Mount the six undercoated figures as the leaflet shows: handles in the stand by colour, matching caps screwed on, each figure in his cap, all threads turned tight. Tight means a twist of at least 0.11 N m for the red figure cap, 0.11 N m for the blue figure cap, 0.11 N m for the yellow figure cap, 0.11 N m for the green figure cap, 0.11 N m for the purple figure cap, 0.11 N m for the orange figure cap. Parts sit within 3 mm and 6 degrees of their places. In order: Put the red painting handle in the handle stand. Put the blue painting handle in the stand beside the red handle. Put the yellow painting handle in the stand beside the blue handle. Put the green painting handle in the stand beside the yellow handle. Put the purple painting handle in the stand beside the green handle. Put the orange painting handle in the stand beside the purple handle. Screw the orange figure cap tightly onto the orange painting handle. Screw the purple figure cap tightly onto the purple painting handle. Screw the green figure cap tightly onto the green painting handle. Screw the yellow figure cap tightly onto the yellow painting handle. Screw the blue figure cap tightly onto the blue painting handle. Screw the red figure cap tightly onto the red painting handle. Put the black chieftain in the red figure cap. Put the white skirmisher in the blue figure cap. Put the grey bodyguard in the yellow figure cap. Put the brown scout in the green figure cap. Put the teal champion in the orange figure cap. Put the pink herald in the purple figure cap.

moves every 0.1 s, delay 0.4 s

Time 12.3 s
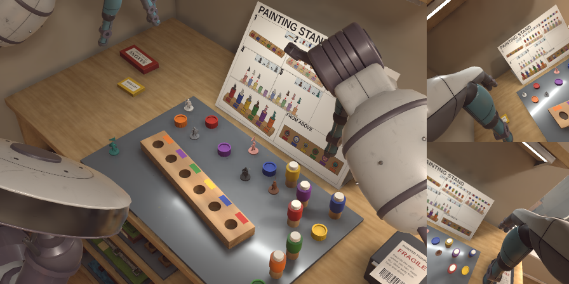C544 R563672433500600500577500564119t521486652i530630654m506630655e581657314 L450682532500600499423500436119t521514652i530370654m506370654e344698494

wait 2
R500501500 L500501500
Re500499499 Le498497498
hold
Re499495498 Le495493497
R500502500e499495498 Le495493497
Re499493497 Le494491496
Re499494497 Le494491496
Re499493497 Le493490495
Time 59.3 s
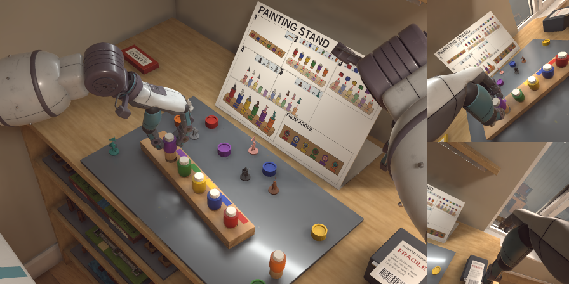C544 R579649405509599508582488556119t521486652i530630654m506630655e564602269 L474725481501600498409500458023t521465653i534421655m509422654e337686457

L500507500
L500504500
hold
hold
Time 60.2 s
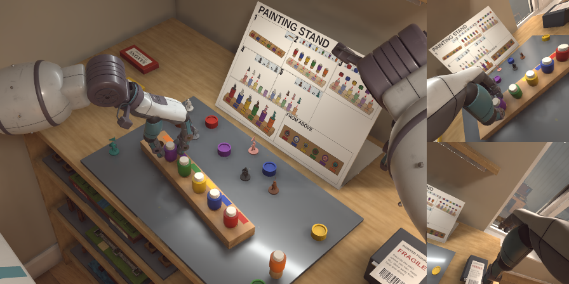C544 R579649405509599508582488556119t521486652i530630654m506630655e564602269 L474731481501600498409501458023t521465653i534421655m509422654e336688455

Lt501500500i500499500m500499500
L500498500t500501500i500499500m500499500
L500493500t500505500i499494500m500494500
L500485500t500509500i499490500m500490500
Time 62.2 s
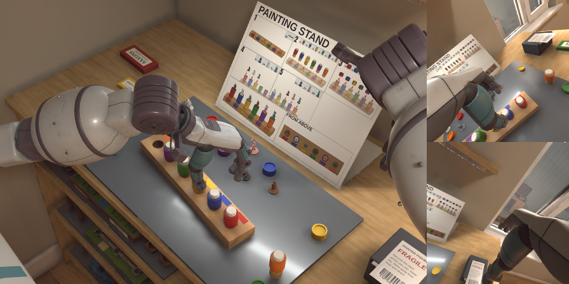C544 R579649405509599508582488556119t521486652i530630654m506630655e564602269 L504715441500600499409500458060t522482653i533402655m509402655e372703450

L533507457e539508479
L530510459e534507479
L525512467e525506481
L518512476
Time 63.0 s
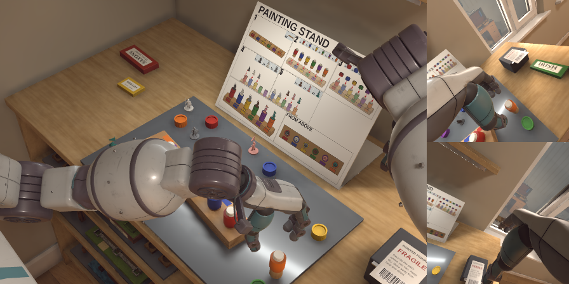C544 R579649405509599508582488556119t521486652i530630654m506630655e564602269 L529720407500600500409500458060t522482653i533402655m509402655e404713432

hold
hold
hold
hold
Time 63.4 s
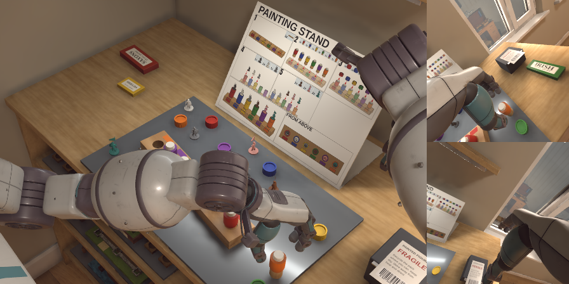C544 R579649405509599508582488556119t521486652i530630654m506630655e564602269 L531723405500600499409500459060t522482653i533402655m509402655e406714429

hold
L500507500t500495500i500504500m500504500
L500514500t500491500i500508500m500508500
L500520500t500489500i500510500m500510500
L500519500t500489500i500511500m500510500
L500516500t500490500i500511500m500510500
L499511500t500491500i500511500m500511500
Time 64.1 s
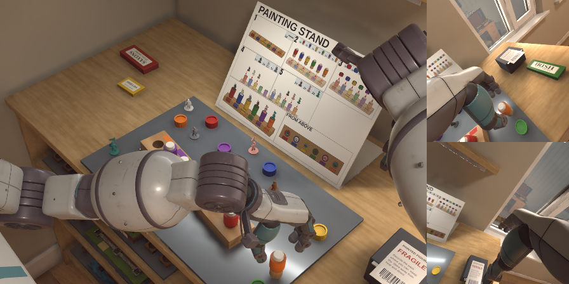C544 R579649405509599508582488556119t521486652i530630654m506630655e564602269 L531724405500600499409500459055t522479653i533404655m509404655e406714429

L500506500t499491500m500506500
Lt500501499i500502499m500501499
Lt501495498i499504498m500503498
Lt502488496i499507497m500506497
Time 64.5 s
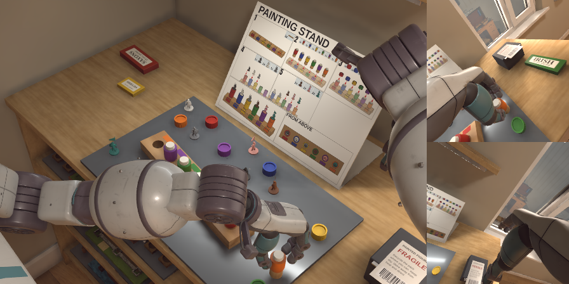C544 R579649405509599508582488556119t521486652i530630654m506630655e564602269 L531731405500600499409500459028t522466653i533418655m509417655e403715428

Lt502483496i499508498m500507498
L500498500
L499492501i499508498m499507498
L499483502t501485496
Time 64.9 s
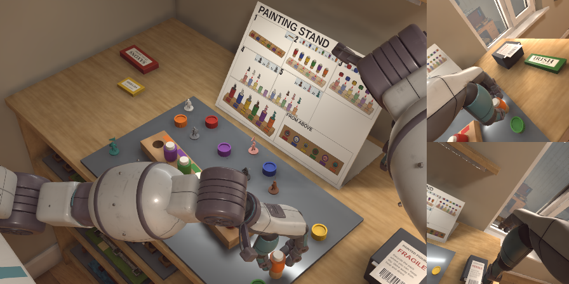C544 R579649405509599508582488556119t521486652i530630654m506630655e564602269 L531733405500600499409500459025t522466653i533421655m509420654e402716427

L497470505e508492510
L493461509
L486457519
L479460528500500501500
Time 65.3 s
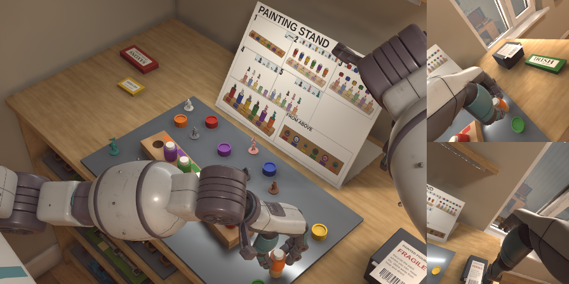C544 R579649405509599508582488556119t521486652i530630654m506630655e564602269 L530731405500600499409500459023t522464653i534421655m509420655e402715427

L472467536
L468474541
L466483545
L465489546e461487527
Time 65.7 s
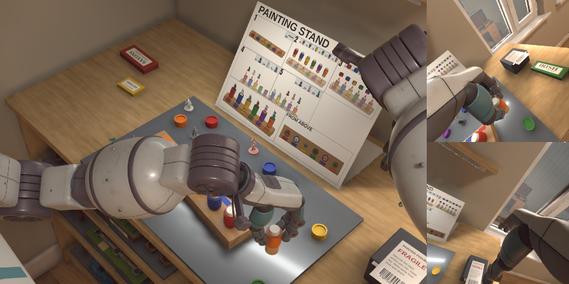C544 R579649405509599508582488556119t521486652i530630654m506630655e564602269 L527715410501600500409501459023t522464653i534421655m508421655e404712432

L465495547e456486525
L465498547e454486522
L465499547
L464500546
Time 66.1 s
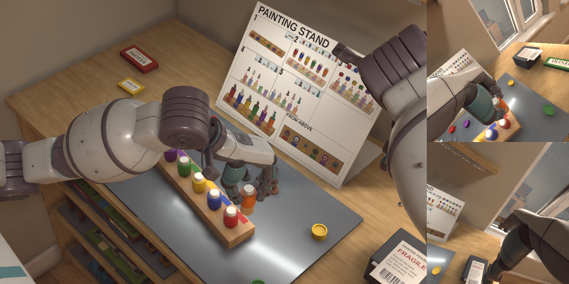C544 R579649405509599508582488556119t521486652i530630654m506630655e564602269 L516706425500600500409500459023t522464653i534421655m508421655e395708442

L464499546
L465500546
L465500547
L465501546
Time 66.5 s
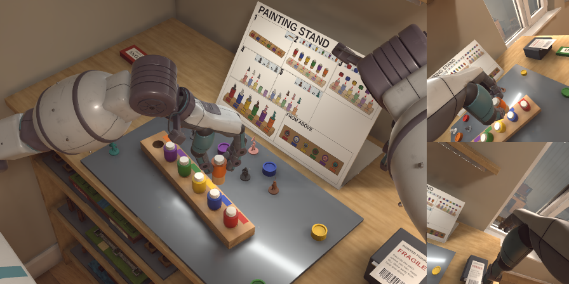C544 R579649405509599508582488556119t521486652i530630654m506630655e564602269 L500705446500600499409500459023t522464653i534421655m508421655e377702452

L464500547
L465500546
L468501542
L472507536
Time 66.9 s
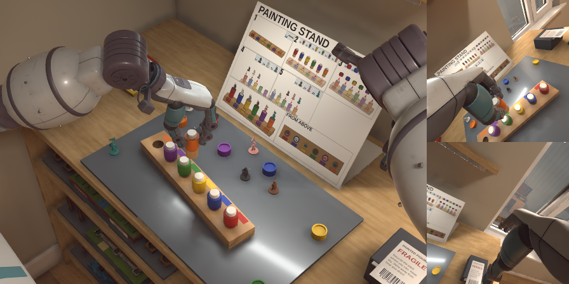C544 R579649405509599508582488556119t521486652i530630654m506630655e564602269 L486705465500600499409500459023t522464653i534421655m508421655e358694457

L477520529
L482531523
L488535516
L493530509
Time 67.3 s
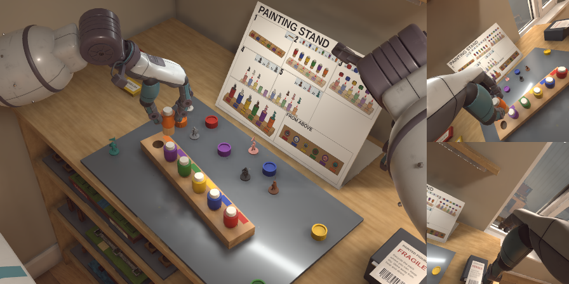C544 R579649405509599508582488556119t521486652i530630654m506630655e564602269 L472705483500600499409500459023t522464653i534421655m508421655e341685460

L497522504
L499513502
L500506501t502485496i498509497
L500502500501500500500
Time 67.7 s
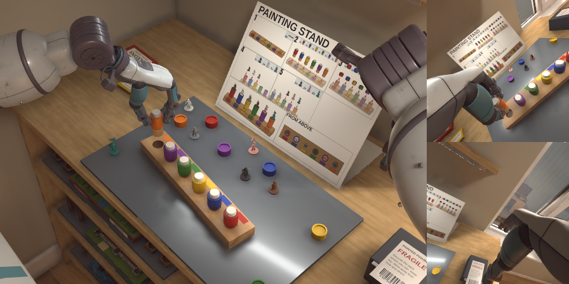C544 R579649405509599508582488556119t521486652i530630654m506630655e564602269 L466717492500600499409499458023t522464653i534421655m508421655e333683458

hold
hold
hold
hold
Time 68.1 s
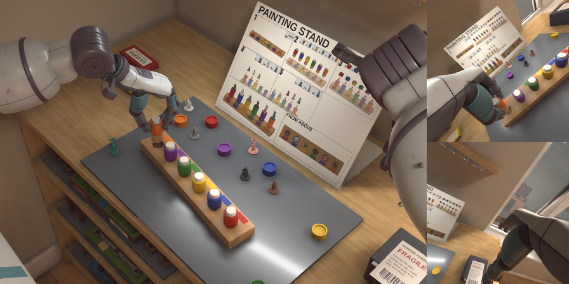C544 R579649405509599508582488556119t521486652i530630654m506630655e564602269 L465722493500600499409500458023t522464653i534422655m508421655e332684456

hold
L500502499
L500505499501500499500
L500509499
L500511500
L500512500501500500500
L500513500
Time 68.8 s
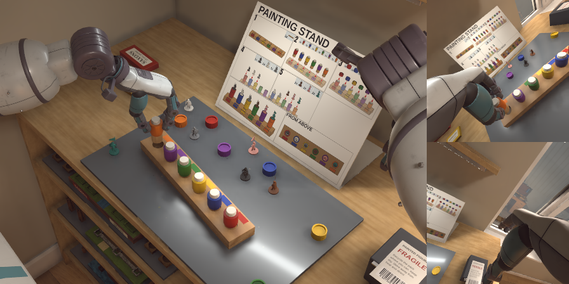C544 R579649405509599508582488556119t521486652i530630654m506630655e564602269 L465723493500600500409500458023t522464653i534422655m508421655e332684456

L500512500
L500510500
L500506500
L500504500
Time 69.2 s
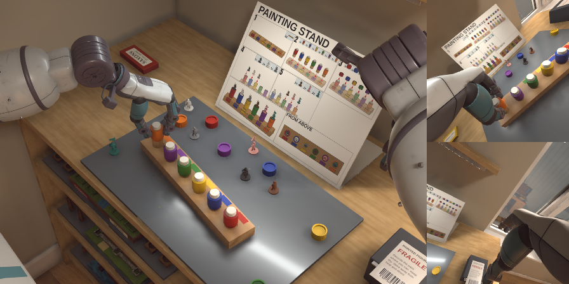C544 R579649405509599508582488556119t521486652i530630654m506630655e564602269 L465727493501600501409501458023t522464653i534422655m508421655e331686454

hold
hold
hold
L500499500t501492498i499505499m500503499
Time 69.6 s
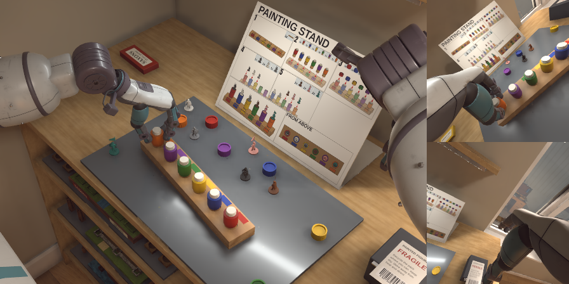C544 R579649405509599508582488556119t521486652i530630654m506630655e564602269 L465731493501600501409501458023t522464653i534422655m508421655e331687453

L500498500t500501500i500501500m500501500
Li500499500m500499500
hold
Lt500500499i500499500m500499500
L500499500t500501500i500499500m500499500
L500492500t500505500i500495500m500494500
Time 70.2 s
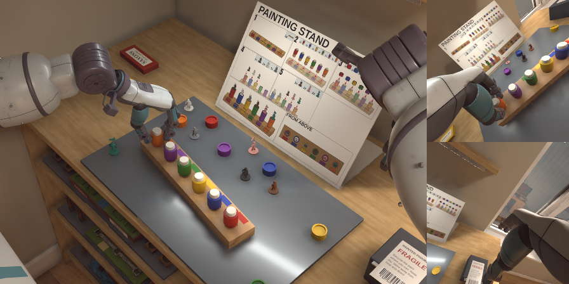C544 R579649405509599508582488556119t521486652i530630654m506630655e564602269 L465731493501600501409501458024t522465653i534421655m508420655e331687453

L500486500499500500500t500508500i500491499m500491499
L500484501t500506501i500493500m501494500
L500489501498500501500t500502500
L500494500
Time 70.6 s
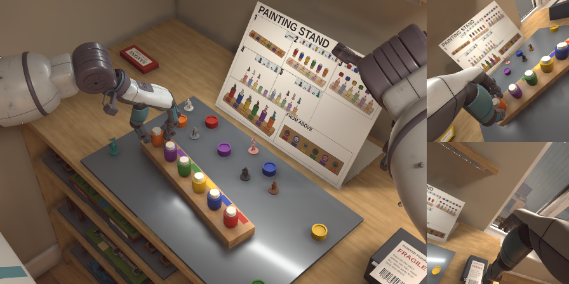C544 R579649405509599508582488556119t521486652i530630654m506630655e564602269 L465731493501600501409501458027t521467653i534420655m508419655e331687453

L500498500
hold
hold
Le501503497
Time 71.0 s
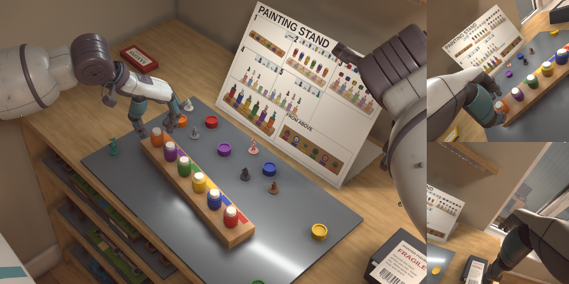C544 R579649405509599508582488556119t521486652i530630654m506630655e564602269 L465725493500600500409500458042t521474653i534411655m509411655e331685455

Le505513490
Le511524482
Le514531477
Le517531476
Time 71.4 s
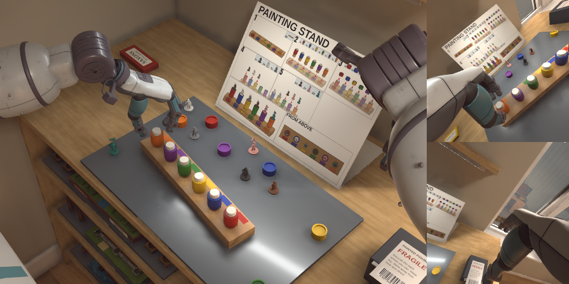C544 R579649405509599508582488556119t521486652i530630654m506630655e564602269 L465725493500600499409500458041t521473653i534411655m509411655e332685455

Le519530476
Le521528476
Le522527475
Le524526475
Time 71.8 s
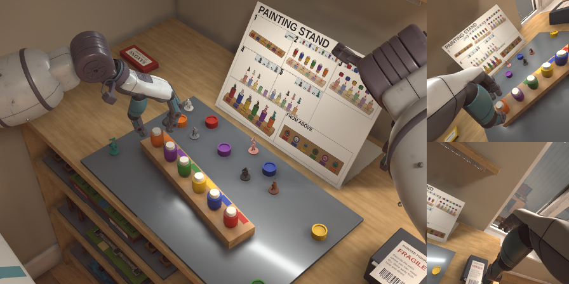C544 R579649405509599508582488556119t521486652i530630654m506630655e564602269 L465725493500600499409500458041t521473653i534411655m509411655e335693449

L500501500e525525475
Le527523475
L500500500e528522475
Le530520476
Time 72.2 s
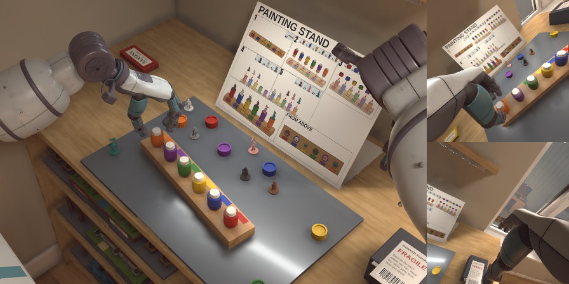C544 R579649405509599508582488556119t521486652i530630654m506630655e564602269 L465724493501600499409500458041t521473653i534411655m509411655e343705439

Le531519476
Le532516477
Le533514477
Le534513477
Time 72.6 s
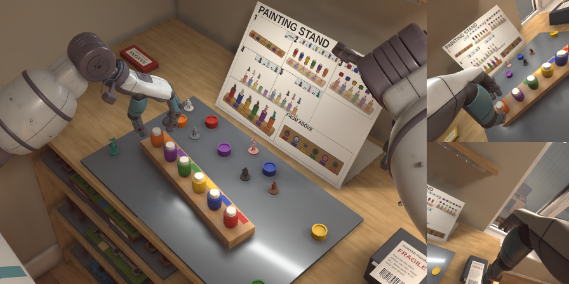C544 R579649405509599508582488556119t521486652i530630654m506630655e564602269 L465725493501600499409500458041t521473653i534411655m509411655e353714428

L500501500e526509483
Le514504492
L500500500
hold
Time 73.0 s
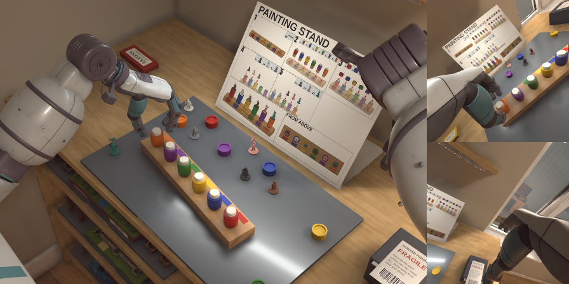C544 R579649405509599508582488556119t521486652i530630654m506630655e564602269 L465725493501600499409500459041t521473653i534411655m509411655e366721418

hold
hold
L500493500
L501486503t500504500i500496500m500496500
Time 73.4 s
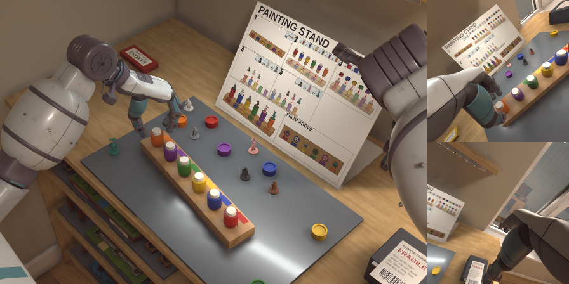C544 R579649405509599508582488556119t521486652i530630654m506630655e564602269 L466725493500600500409500459041t521473653i534411655m509411655e373724414

L505484512500501500500t500507500i500493500m500493500
L510490522500502500500m500493500
L516500533500504500500
L520510541500504500500
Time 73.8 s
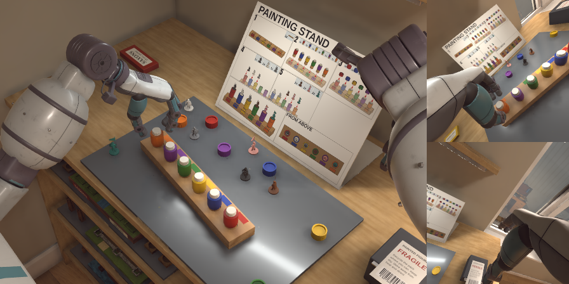C544 R579649405509599508582488556119t521486652i530630654m506630655e564602269 L465723493500600500409500458042t521473653i534411655m509411655e373723414

L521520543500504500500e520488524
L519527539500503499500
L514528530501503499500
L509524521
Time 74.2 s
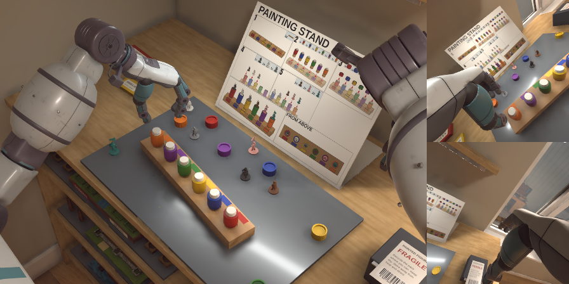C544 R579649405509599508582488556119t521486652i530630654m506630655e564602269 L470721503500600500407500462055t521480653i534404655m509404655e377720423

L505517512
L503511506
hold
hold
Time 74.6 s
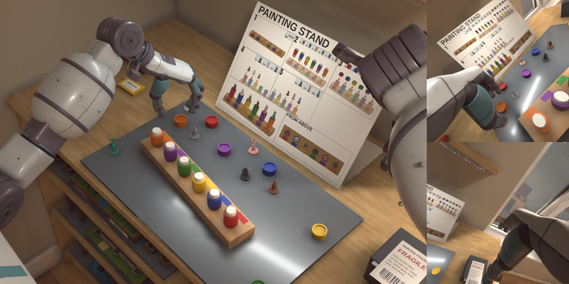C544 R579649405509599508582488556119t521486652i530630654m506630655e564602269 L477731517500600499406499466056t521480653i534404655m509403655e384716431

L500500500500500500500
hold
hold
hold
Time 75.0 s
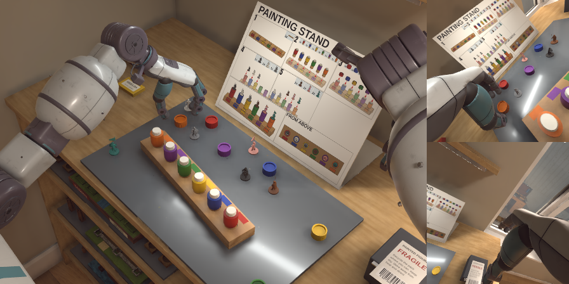C544 R579649405509599508582488556119t521486652i530630654m506630655e564602269 L478735519500600500406500466056t521480653i534404655m509403655e385715432

hold
L500505500t500496501i500504500m500504500
L501511500t500492501i500508500m500508500
L501515500t500489500i500510500m500510500
L500515500t500489500i500511500m500511500
L499511500t500489500i500511500m500511500
L500507499t500490500i500506500
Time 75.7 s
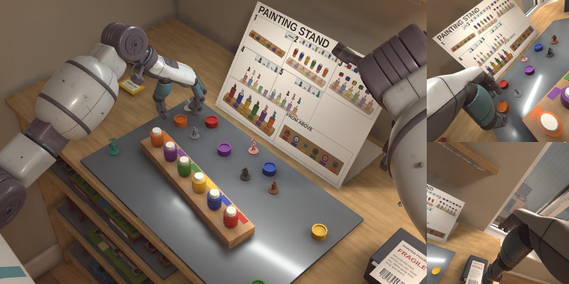C544 R579649405509599508582488556119t521486652i530630654m506630655e564602269 L478735519500600500406500466054t521479653i534405655m509404655e385715432

Lt500500499m500502499
Lt501494497i499504498m500503498
Lt501487496i499507498m499506497
L500500500t502482495i498508497m499508497
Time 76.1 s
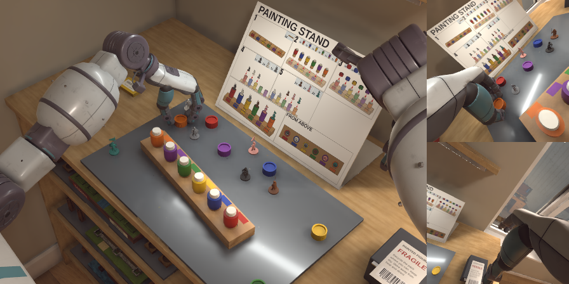C544 R579649405509599508582488556119t521486652i530630654m506630655e564602269 L478741519500600499406500466027t521466654i534419655m509418655e384716431

L500493500500499500500t502483496
L499484499500496500500
L498474496500488500500i499508498e506505491
L496470491500478500500e511509482
